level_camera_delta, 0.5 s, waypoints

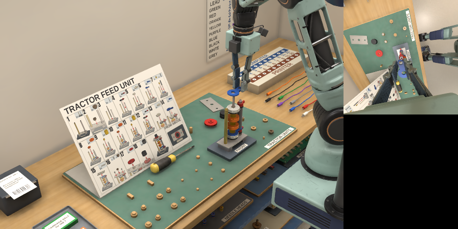R 203 700 1345, -1 100 0, 70 1 -71, 21. Base. Camera 1748, -2 52 86, 100 4 0

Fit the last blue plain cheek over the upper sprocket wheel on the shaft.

R502502498500498500479
